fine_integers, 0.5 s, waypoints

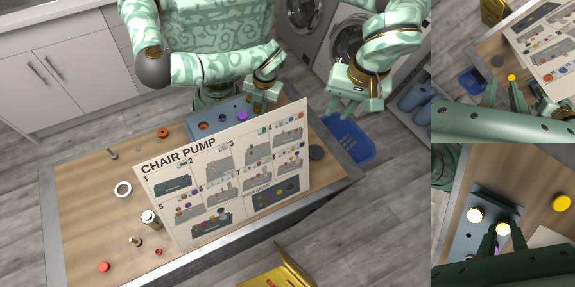R 361 67 83, 0 0 -100, 63 78 0, 27. L 541 185 255, 0 -1 -100, -55 -84 1, 24. Base. Camera 817 -162 729, -48 8 -87, 22 98 -3
36098,6656,8326,10396,29608,11,2661,54061,18507,25541,30031,-9004,7,2364,0,0,0

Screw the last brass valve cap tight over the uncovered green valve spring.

36120,6706,8315,24932,19081,16,2170,54096,18495,25554,30098,-9009,76,2364,-10,-12,-1
